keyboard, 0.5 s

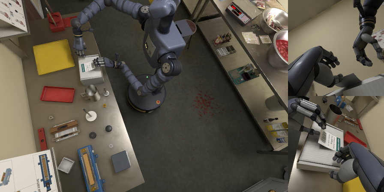R -365 1043 726, 7 100 5, -8 5 -99, 28, tips 15 25 124, 21 68 126, 4 69 125, -13 69 121, -27 70 109. L -271 1038 637, -97 15 -17, 13 98 13, 26, tips 15 -25 124, 21 -65 125, 4 -65 125, -13 -65 121, -28 -68 109. Base. Camera 2062, 11 94 33, 99 -11 0

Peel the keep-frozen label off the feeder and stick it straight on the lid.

R> d4 f3 s51 L> d2 f5 s3 x1
